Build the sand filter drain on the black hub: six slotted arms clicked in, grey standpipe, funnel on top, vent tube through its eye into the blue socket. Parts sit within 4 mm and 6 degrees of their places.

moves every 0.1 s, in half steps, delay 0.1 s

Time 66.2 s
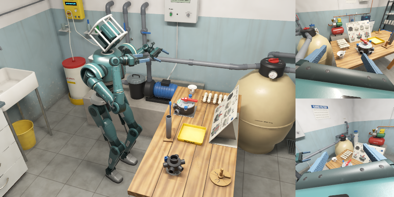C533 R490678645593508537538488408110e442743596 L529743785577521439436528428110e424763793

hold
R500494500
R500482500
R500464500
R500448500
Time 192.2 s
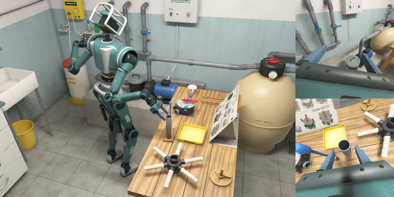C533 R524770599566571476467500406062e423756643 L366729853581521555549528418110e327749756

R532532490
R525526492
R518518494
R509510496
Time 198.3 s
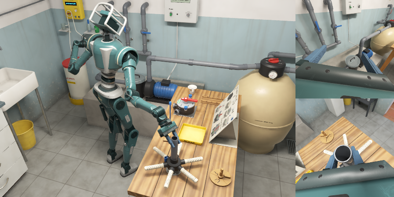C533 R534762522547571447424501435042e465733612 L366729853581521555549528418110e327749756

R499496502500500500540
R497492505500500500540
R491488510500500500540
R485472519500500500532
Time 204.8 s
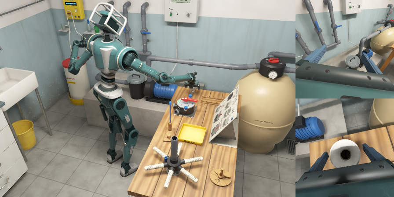C533 R594808754519582554594500467103e519744691 L366729853581521555549528418110e327749756

hold
hold
hold
R500498500
R500492500
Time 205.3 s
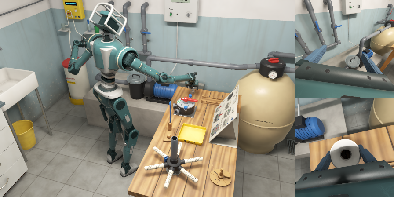C533 R594808754519582554594500467081e519744691 L366729853581521555549528418110e327749756

R501482498
R502460492
R503440482500502500500
R503428464e501502449
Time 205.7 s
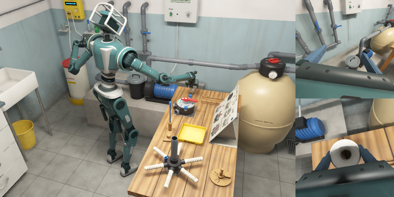C533 R594803754519582554594500467081e519745688 L366729853581521555549528418110e327749756

R505422448499504502500
R507424432499512502500
R510428422500520500500
R512434414500532500500
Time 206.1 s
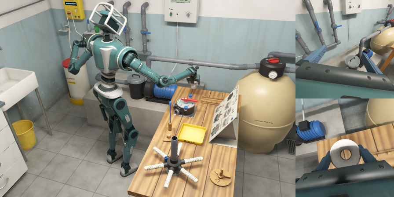C533 R595787743521582553593500463081e519744675 L366729853581521555549528418110e327749756

R513438410502540501500
R512442406502544501500e483492430
R513444404500544500500e484490436
R513448402500546500500
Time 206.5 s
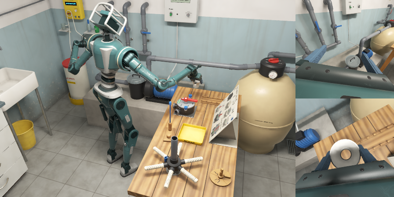C533 R597773723535582546579500439081e516742658 L366729853581521555549528418110e327749756

R514448400500546500500
R512448398500546500500
R510452397500544500500
R510452397498544499500e487478462
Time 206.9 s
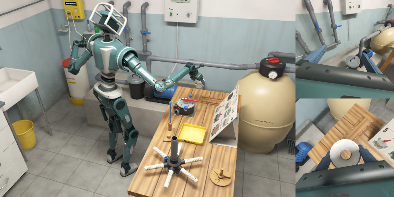C533 R600761702548582531554500416081e513738644 L366729853581521555549528418110e327749756

R510452397498546501500e490480468
R510452397499546502500e493478471
R510450397500544500500e494478474
R510446397498542499500e495476478
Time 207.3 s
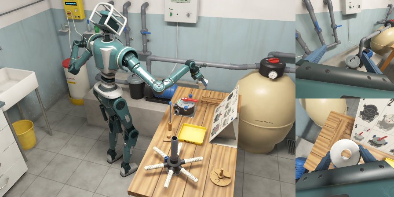C533 R602751680556582514523500403081e510733636 L366729853581521555549528418110e327749756

R507446401498538499500
R508446407500528500500
R507450417500518500500
R505458439
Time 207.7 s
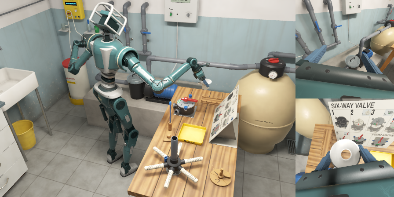C533 R603739658558582499496501400081e510728632 L366729853581521555549528418110e327749756

R503472464
R503486482
hold
R500500500498502499500
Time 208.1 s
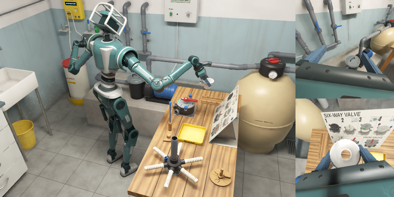C533 R604732649557582497493501400081e510724630 L366729853581521555549528418110e327749756

hold
hold
B500499499
R500500500 B497497492
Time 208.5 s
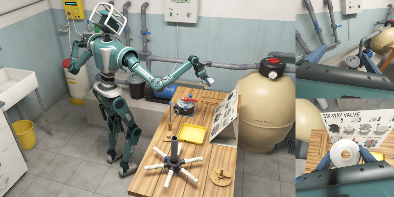C533 R604732649558582495492500400081e510724630 L366729853581521555549528418110e327749756

B492492480
B487486465
B482481452
B478477441
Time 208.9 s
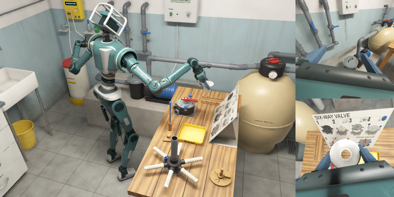C533 R599732634557582492487500401081e504724620 L374730852584521551545528415110e329749756

B475474434
B473473429
B472472427
B473473429
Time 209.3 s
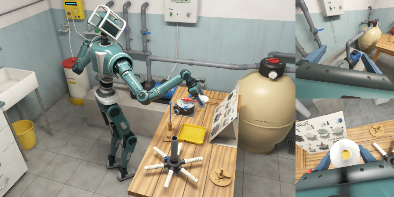C533 R579732584555582481468500405081e483724589 L400729841592521533527528408110e337749756

B475475434
B478478442
B482482452
B487486464
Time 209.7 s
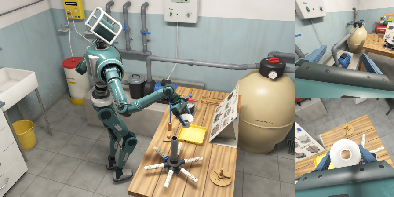C533 R547733537550582471450500414081e454724562 L423729825597521514508528404110e344749755

B492492479
hold
hold
hold
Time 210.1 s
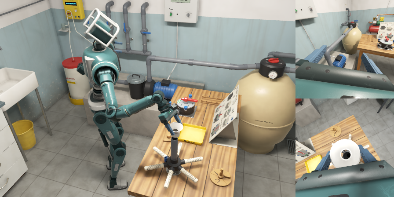C533 R533733522548582468443500418081e442724553 L430729818598521507501528404110e347749754

hold
hold
hold
hold
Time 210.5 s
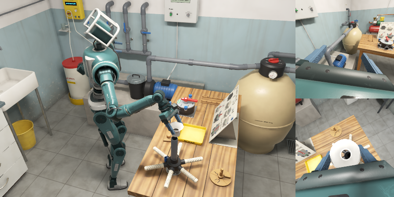C533 R534732523548582467444500417081e443724554 L430729819598521508502528404110e347749754

R496504499
R492510498
R490518499502500499500
R492522500
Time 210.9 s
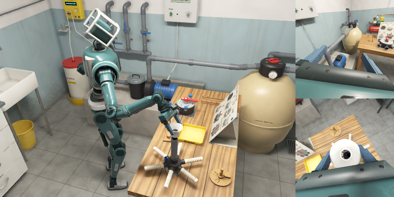C533 R533734523548582467444500417081e442725554 L430729819598521508502528404110e347749754

R496526501
R500530500
R500532500
R500532500
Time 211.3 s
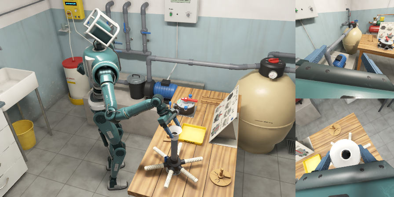C533 R532740523548582468444501417081e440729555 L430729819598521508502528404110e347749754

R499528502
R499526502
R500520500
R498514499
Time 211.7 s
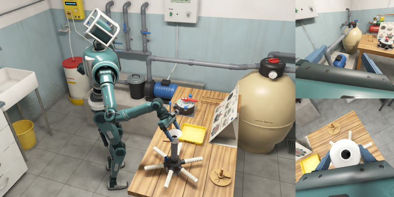C533 R532746523548582468443501418081e439732556 L430729819598521508502528404110e347749754

hold
hold
hold
R502504501502498501515
hold
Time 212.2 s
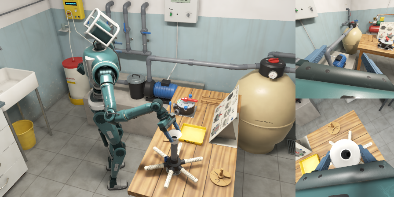C533 R532747523548581468443501418081e438733557 L430729819598521508502528404110e347749754

hold
hold
R498496499
R495492503
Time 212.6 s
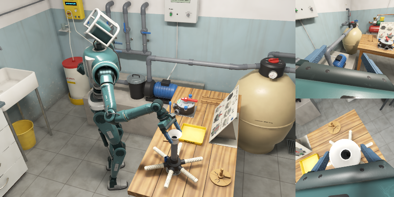C533 R532747523548582469444502417096e438733557 L430729819598521508502528404110e347749754

R490484506
R483470510
R477458517
R479452532498494499500
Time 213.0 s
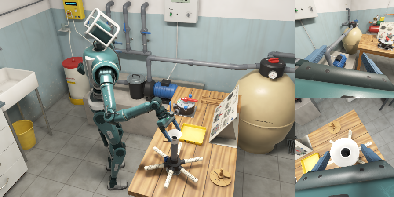C533 R530744524549582469444502417096e437733556 L430729819598521508502528404110e347749754

R485450548497484497500
R493458568498470493500e494516507
R498468586496460491500e493524513
R503482598497456489500e490528516
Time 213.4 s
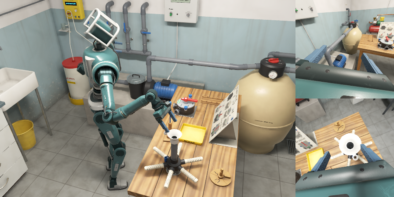C533 R526734535554580473455501411096e436734557 L430729819598521508502528404110e347749754

R504496604497454489500e487532517
R503510608499452487500
R503518608501452488500
R501522606501452488500
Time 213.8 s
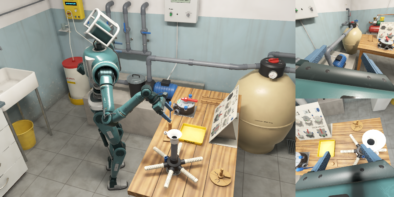C533 R527732557567574492487500401096e433741560 L430729819598521508502528404110e347749754

R499526605501452488500
R499530607504452486500
R497532607505452487500
R496532604505454489500
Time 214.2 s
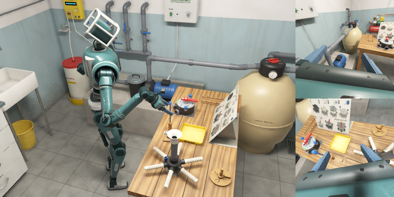C533 R527738580572567517523500403096e429748566 L430729819598521508502528404110e347749754

R496532602505454489500
R495528600507456489500e499524527
R495524592506462491500
R496516571505474495500
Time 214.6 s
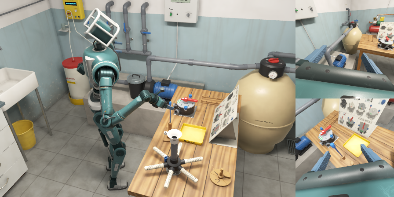C533 R526745602567560543554500416096e427754571 L430729819598521508502528404110e347749754

R497510545503486497500
R497504520
R498502506
hold
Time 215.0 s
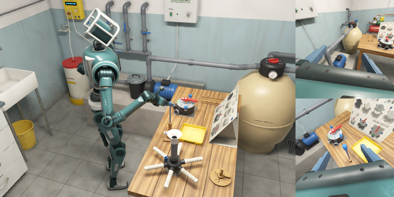C533 R526747613563557553565500424096e428756573 L430729819598521508502528404110e347749754

hold
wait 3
R502500501
hold
hold
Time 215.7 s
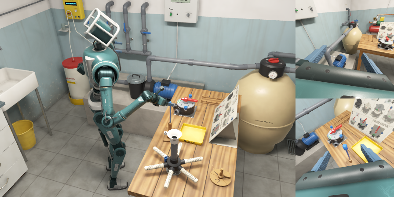C533 R526747613563557553565500424096e428756573 L430729819598521508502528404110e347749754

hold
R507508504500498500460
R516518510500498500460
R522526518500500500460
R526530521502500501460
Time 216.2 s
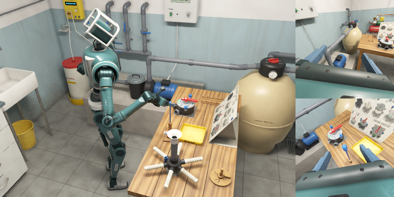C533 R528749614562558553565500424086e429756574 L430729819598521508502528404110e347749754

R524524519500500500460
R517516515500500500468
R508508508
hold
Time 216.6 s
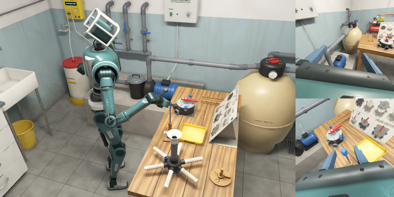C533 R532754618562557553565500424050e432757576 L430729819598521508502528404110e347749754

hold
hold
R498500499500500500478
hold
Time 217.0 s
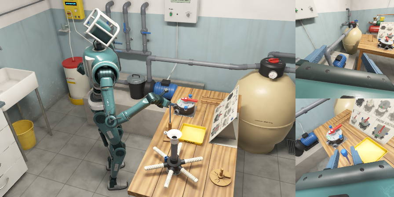C533 R533755618562557553565500424036e433758576 L430729819598521508502528404110e347749754

R500500500
hold
R500496500
R500488500
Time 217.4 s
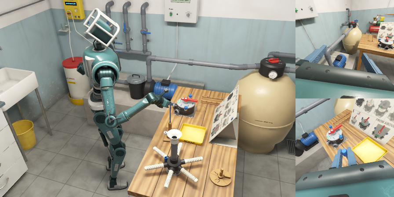C533 R533755618562557553565500424016e433758576 L430729819598521508502528404110e347749754

R500470500
R500448500
R501430496
R500418492e540472480
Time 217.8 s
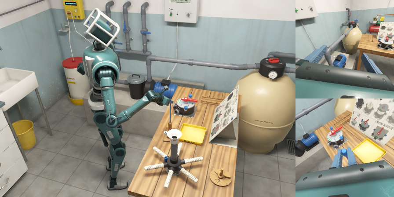C533 R533748618562557554565500424016e435756574 L430729819598521508502528404110e347749754

R496414476500502500500e535470478
R491418456500506500500
R488422437500514500500
R487426422500522500500
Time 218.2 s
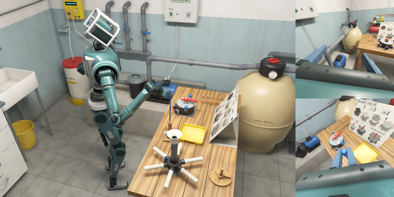C533 R531730613563557552564501423016e442749569 L430729819598521508502528404110e347749754

R489426415498530499500
R490428413500534500500
R492430411500534500500
R493432407500534500500
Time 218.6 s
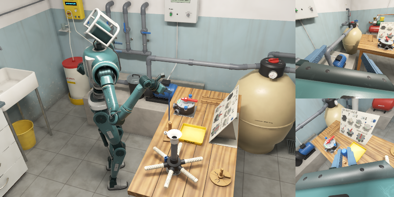C533 R528714595572557538547500412016e442741563 L430729819598521508502528404110e347749754

R494430405498536499500
R494432405498536499500
R494434405500536500500
R492436403500536500500
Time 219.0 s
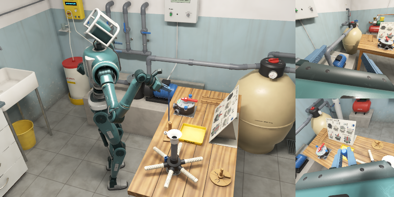C533 R526699575580557518522500403016e443732557 L430729819598521508502528404110e347749754

R491438400498536499500
R491440400498536499500
R491446400499536502500
R489452398500536500500
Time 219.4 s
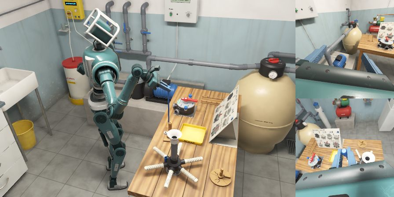C533 R524685554582557497496500400016e443720552 L430729819598521508502528404110e347749754

R486464403498532499500
R484482417498526499500
R487496439498520499500
R491502463500514500500
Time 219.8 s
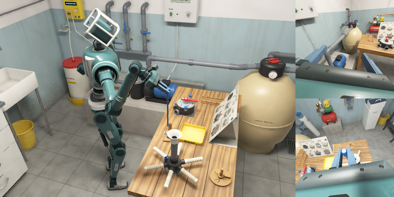C533 R521677534579557478473500404016e443713550 L430729819598521508502528404110e347749754

R496504483
R498502493
R501502498498502499500
R500500500
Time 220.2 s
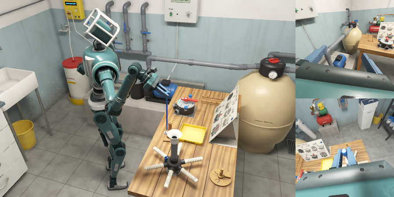C533 R520678529577557473467501406016e442713550 L430729819598521508502528404110e347749754

hold
hold
R498502501
R496508501
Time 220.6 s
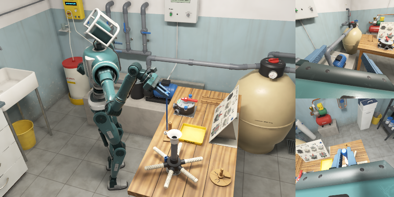C533 R520678529577557472466500406016e442713550 L430729819598521508502528404110e347749754

R494512500
R494516500499500502500
R496522501
R498530501
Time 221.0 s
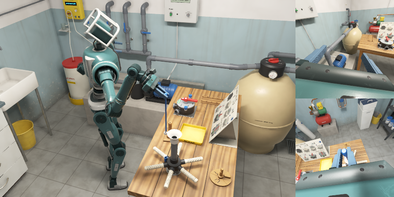C533 R519681529577557472466499406016e442716551 L430729819598521508502528404110e347749754

R498536499
R500546500
R499560502
R499568502
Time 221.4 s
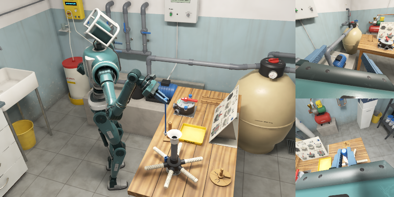C533 R518690529577558472466499406016e442724553 L430729819598521508502528404110e347749754

R500572500
R500574500
R499576502502500501500e489560534
R499576502
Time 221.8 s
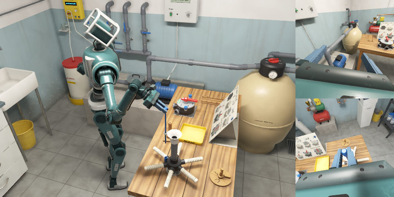C533 R518706529577558472466499406016e439737559 L430729819598521508502528404110e347749754

R499576502
R500574500
R500572500500498500500
R499564502
